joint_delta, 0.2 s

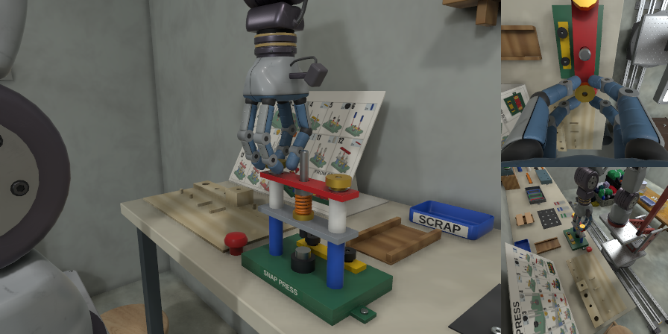R joints -13 5 128 0 47 -169, 665 85 993, 0 0 -100, -100 -3 0, 10, tips 18 -13 147, 18 14 147, -18 15 147, -18 -15 147. Torso joints 374. Camera 325 -316 1104, 57 79 -22, 81 -59 -2

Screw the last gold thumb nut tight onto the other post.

R500500500500500500490t500505500i500495500m500495500r500502500
